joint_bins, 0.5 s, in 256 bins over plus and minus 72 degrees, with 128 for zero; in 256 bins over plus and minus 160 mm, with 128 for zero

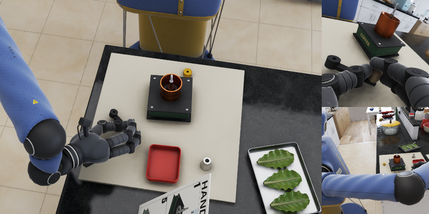R joints 109 25 -116 77 -66 88 78, 742 -20 54, -71 59 -38, 49 80 34, 3, tips 0 -17 176, 15 0 174, -15 18 178. Torso joints 482. Camera 1299 131 1122, -51 -6 -86, -15 99 2

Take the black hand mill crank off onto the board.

128 128 128 128 128 128 128 0 128 128 128 128 128 128 128 128 128 128
